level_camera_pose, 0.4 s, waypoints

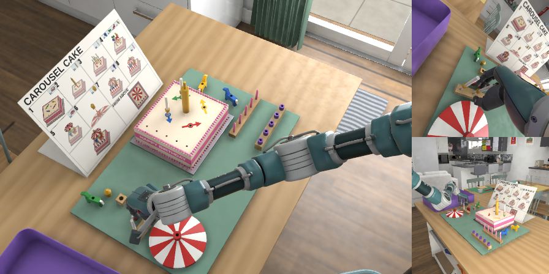R -164 1071 480, 0 100 1, -76 -1 65, 24, tips 15 27 124, 24 66 125, 6 66 125, -10 40 66, -21 39 59. Base. Camera 1143, 0 82 57, 100 0 0
R459768370500600501424499565024t500500500i500500500m500500500r500500500l500500500 B500500500

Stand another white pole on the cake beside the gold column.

R459768370500600501424499565009t500508500i499491500m500493500
